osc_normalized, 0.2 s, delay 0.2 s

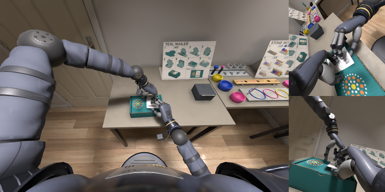R 435 -54 94, 65 53 -53, 65 -4 76, 26, tips 17 25 124, 24 66 125, 6 67 125, -10 40 66, -21 39 59. L 488 -24 89, -1 19 -98, -6 98 19, 41, tips 15 -19 124, 24 -76 125, 6 -74 125, -10 -40 66, -22 -39 59. Base. Head 0 53. Camera 122 1 606, 61 0 -80, 0 -100 0

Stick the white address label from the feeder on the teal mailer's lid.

[-0.116, -0.007, 0.017, 0.000, 0.000, 0.000, 0.31, -0.004, 0.006, 0.004, 0.000, 0.000, 0.000, 0.000, 0.000, 0.000, 0.000, 0.000, 0.000, 0.000, 0.000, 0.000, -0.001, 0.003, 0.000, 0.000, -0.003, 0.005, 0.01, 0.000, 0.000, 0.000, 0.000, 0.007, 0.006, 0.000, 0.000, 0.000, 0.000, 0.000, 0.000, 0.000, 0.000, 0.000, 0.000, 0.000, 0.000, 0.000, 0.000]
